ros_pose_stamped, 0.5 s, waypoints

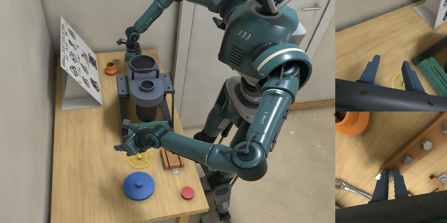R 420 -475 34, 0 0 -100, -50 -86 0, 12. L 550 153 186, 51 -51 -69, -71 -71 0, 45. Base. Camera 598 860 1084, -20 -67 -72, -97 22 6
right_pose: {position: {x: 0.4197, y: -0.4751, z: 0.0345}, orientation: {x: -0.965, y: 0.261, z: 0.003, w: 0.001}}
right_gripper: {position: 0.0117}
left_pose: {position: {x: 0.5499, y: 0.1530, z: 0.1859}, orientation: {x: 0.850, y: -0.351, z: 0.362, w: 0.151}}
left_gripper: {position: 0.0448}
base: {forward: 0.0000, left: 0.0000, turn_left: 0.000}

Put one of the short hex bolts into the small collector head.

right_pose: {position: {x: 0.4871, y: -0.3731, z: 0.1760}, orientation: {x: -0.965, y: 0.261, z: 0.003, w: 0.001}}
right_gripper: {position: 0.0004}
base: {forward: 0.0000, left: 0.0001, turn_left: 0.000}
